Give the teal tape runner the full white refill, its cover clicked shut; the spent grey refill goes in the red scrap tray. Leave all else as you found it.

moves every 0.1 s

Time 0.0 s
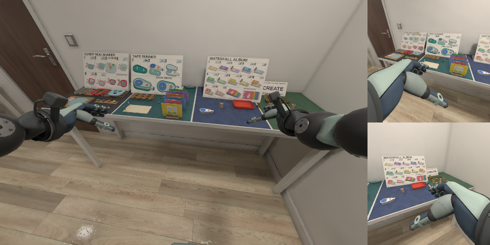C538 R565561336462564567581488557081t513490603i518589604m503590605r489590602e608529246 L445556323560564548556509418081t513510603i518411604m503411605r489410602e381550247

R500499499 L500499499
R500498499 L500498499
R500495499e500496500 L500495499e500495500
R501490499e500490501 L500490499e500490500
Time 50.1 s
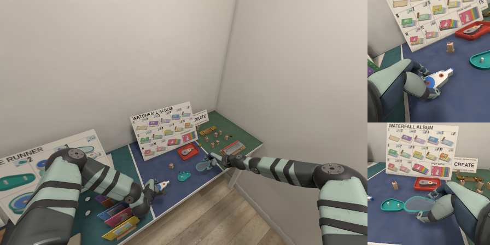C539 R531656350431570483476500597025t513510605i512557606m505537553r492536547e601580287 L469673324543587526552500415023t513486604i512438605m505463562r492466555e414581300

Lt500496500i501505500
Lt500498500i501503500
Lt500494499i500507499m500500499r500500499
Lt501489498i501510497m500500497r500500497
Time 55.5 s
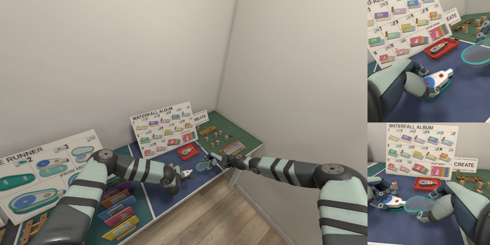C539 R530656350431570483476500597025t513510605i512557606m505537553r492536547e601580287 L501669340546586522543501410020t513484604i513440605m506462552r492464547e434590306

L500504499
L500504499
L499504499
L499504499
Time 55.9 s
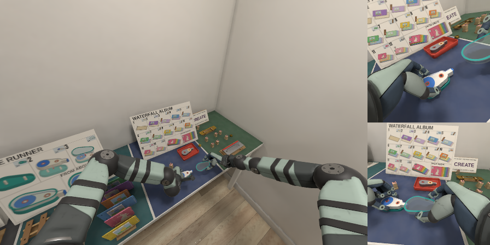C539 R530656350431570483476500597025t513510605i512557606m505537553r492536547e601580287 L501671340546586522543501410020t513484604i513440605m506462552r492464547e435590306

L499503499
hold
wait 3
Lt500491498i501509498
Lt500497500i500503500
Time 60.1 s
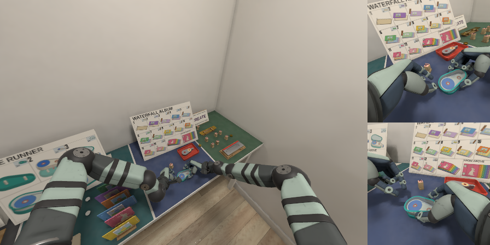C539 R503669344430564469457496590025t513510605i512557606m505537553r492536547e584595296 L489663334552581526545500411005t513474605i513448606m505463562r492466556e419583303

R500505499502500496500
R500503499502500495500t501509500i502491498
R500502499502500495500
R500501499502500497500i501491498
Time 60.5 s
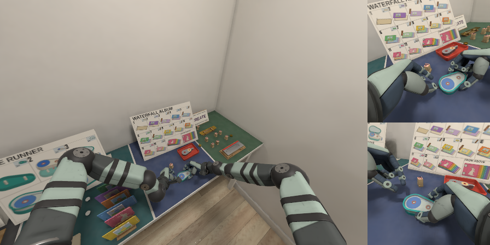C539 R503671344434570472457496590026t513509605i513557606m505537553r492536547e583594296 L489663334552581526545500411005t513474605i513448606m505463562r492466556e419583303

Rr500500501
hold
hold
hold
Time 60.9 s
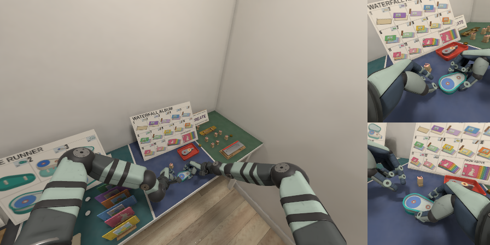C539 R503672344435571472457496590026t514509605i512557606m505537553r492536548e583594297 L489663334552581526545500411005t513474605i513448606m505463562r492466556e419583303

L502500500
L506501501
Rt499509499 L513503504
L519505506
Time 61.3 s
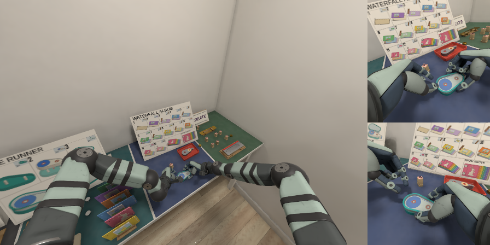C539 R503672344435571472457496590026t514509605i512557606m505537553r492536548e583594297 L491663335552581526545500411005t513474605i513448606m505463562r492466556e422585304

L521507507500499500500
L521508507
L515508505
R500499499 L508508502
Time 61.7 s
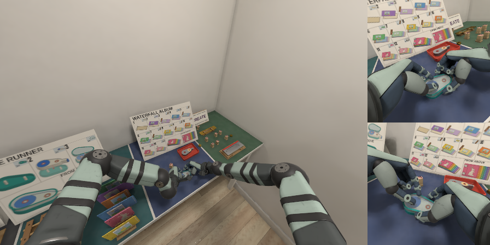C539 R503672344435571472457496590026t514509605i512557606m505537553r492536548e583594296 L500667339552581527546500411005t513474605i513448606m505463562r492466556e430589305

L503508500
L500508500
L499510499
Rt499510499i502489497 L500512499
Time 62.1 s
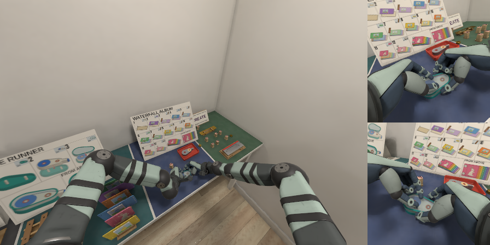C538 R503672345435571473457496590025t512510605i512558606m505537553r492536548e583594297 L501669340553580527546500411006t514474605i513449605m505463562r492466556e432590307

Rt500511499i502487497 L500513499
Rt501512499i503484496r500500499 L500513499t498499500
Rt501514498i503483495 Li499498500
Rt501516498i503481494 Lt497499500
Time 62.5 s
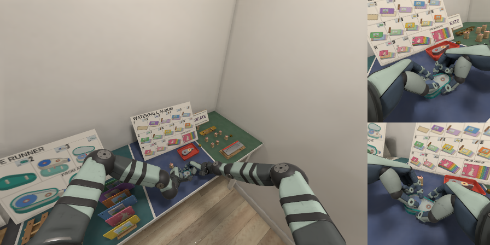C538 R504672345435571473457496590025t512511605i512559606m505537553r492536547e583594298 L501670340553580528546500411006t515474604i514449605m505463562r492466556e432589307

Rt501517497i503480493
Ri503480494 Lt496498500
Rt501513498i503485496 Lt495501500i498495500
Rt500504500i501495499 L500512499t495506500i498491500
Rt500499500i500501500 L500510499t494511500i498486500
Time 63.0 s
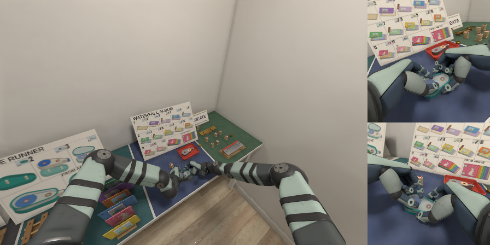C538 R503672345435571472457496590025t512511604i512559606m505537553r492536547e583594298 L501670340553580527545500411006t515474604i513447604m505463563r492466556e432589307

R500499499500500500500 L500507499t494514500i498484500
Rt500499500 L500502498t493515501i498482501
Rt500499500i500501500 L500498497t493516501i498484501
Rt500497500i500503500 L500493497t493514500i499493500
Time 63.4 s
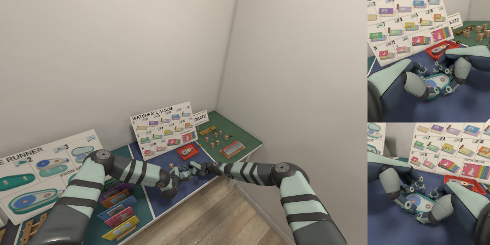C539 R503672344435571472457496590028t512508605i512560606m505537553r492536547e583594296 L501669339553581527546500411024t512484604i511431605m505463563r492466556e432590306

Rt500494500i500508500m500499503r500499502 L499489497i501505500
R499498499t500492500i500512500m500500505r500498505 L497485497t502498500i501508500
R499494499t501495500i501510500m500500505r500498507 L493483495t504494501i501507501
R500489499t501499500m500500505 L490482493t505493501
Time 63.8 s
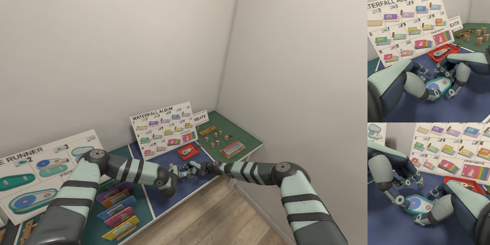C539 R503670344435571472457496590040t512502605i512572606m505537558r492534552e583593296 L499663338552581527545500411025t510488604i512436605m505463563r492466556e429588305

R504482501t501502500m500500504r500500504 L487481492e484496496
R508475503t500503500m500500504 L486480491
R515469507t500503500 L485479491
R522465510r500500501 L486479491
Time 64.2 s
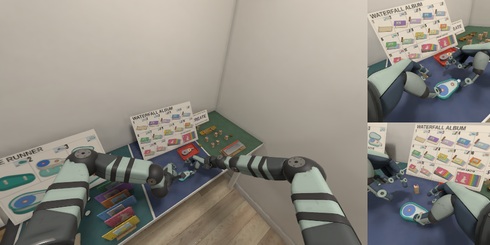C539 R508658346435571473457496590038t513505605i513573606m505537562r492534555e588585296 L493654335552581527545500411022t512485605i512437606m505463562r492466556e422586303

R523466511 L487481492
R521469510 L489484493
R515479506 L492489495
R508488503 L496494496
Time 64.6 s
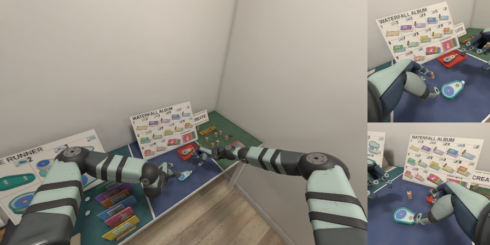C539 R516647350435571472457496590037t513505605i513573606m505537562r492534555e593576293 L488648333552581527545500411022t513485605i512437606m505463562r492466556e418582302

R503495501
L500498498
hold
hold
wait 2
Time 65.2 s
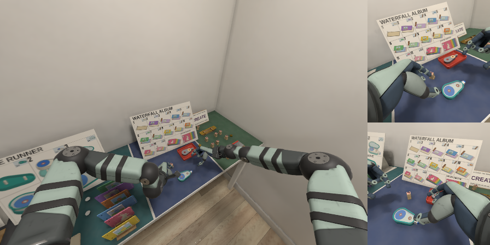C539 R517646351435571472457496590037t513505605i513573606m505537562r492534555e593575293 L488647332552581527545500411022t513485605i512437606m505463562r492466556e418581302

hold
L501500498
hold
hold
hold
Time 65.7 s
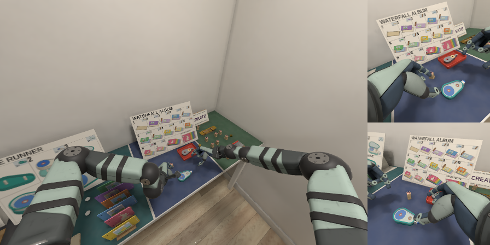C539 R517646351435571472457496590037t513505605i513573606m505537562r492534555e593575293 L488648332552581527545500411022t513485605i512437606m505463562r492466556e418581302

hold
hold
hold
hold
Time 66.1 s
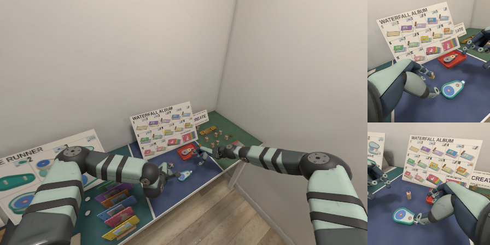C539 R517646351435571472457496590037t513505605i513573606m505537562r492534555e593575293 L488648332552581527545500411022t513485605i512437606m505463562r492466556e418581302

hold
hold
hold
hold
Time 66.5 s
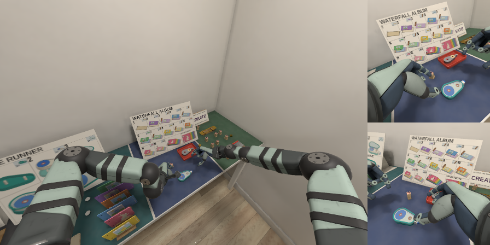C539 R517646351435571472457496590037t513505605i513573606m505537562r492534555e593575293 L488648332552581527545500411022t513485605i512437606m505463562r492466556e418581302

done
